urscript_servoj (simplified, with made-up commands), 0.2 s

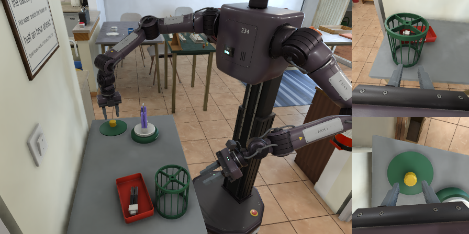R joints 82 43 -111 59 -64 8 26, 560 -382 80, 0 0 -100, -99 14 0, 50. L joints -34 46 -5 120 -12 -17 -143, 439 224 110, 74 -34 -57, -41 -91 0, 34. Torso joints 844. Base. Camera 864 635 746, -48 -68 -55, -83 56 3
right: servoj([1.4267, 0.7545, -1.9301, 1.0213, -1.1198, 0.1417, 0.4541])
right: rq_move(138)
left: servoj([-0.5854, 0.8109, -0.0862, 2.0910, -0.2103, -0.3040, -2.4966])
left: rq_move(177)
set_torso([0.844])
set_base([0.000, 0.000, 0.0000])

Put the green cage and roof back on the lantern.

right: servoj([1.4269, 0.7564, -1.9297, 1.0237, -1.1194, 0.1409, 0.4548])
left: servoj([-0.5545, 0.8275, -0.0733, 2.0591, -0.2425, -0.2855, -2.4661])
set_base([0.000, 0.000, 0.0001])
